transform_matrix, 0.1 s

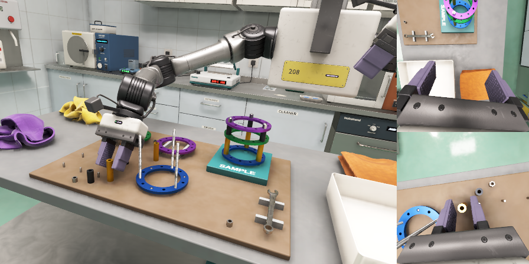R 655 -412 53, 60 2 -80, 4 -100 0, 30. L 435 64 295, -7 -45 -89, -98 19 -1, 94. Camera 1055 -87 317, -89 -29 -34, -34 94 8
right matrix: 0.801 0.037 0.598 0.655 0.032 -0.999 0.018 -0.412 0.598 0.004 -0.801 0.053; gripper: 0.030
left matrix: -0.173 -0.982 -0.071 0.435 -0.876 0.186 -0.445 0.064 0.450 -0.015 -0.893 0.295; gripper: 0.094

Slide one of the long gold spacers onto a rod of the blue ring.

right matrix: 0.801 0.037 0.598 0.655 0.032 -0.999 0.018 -0.412 0.598 0.005 -0.802 0.053; gripper: 0.024
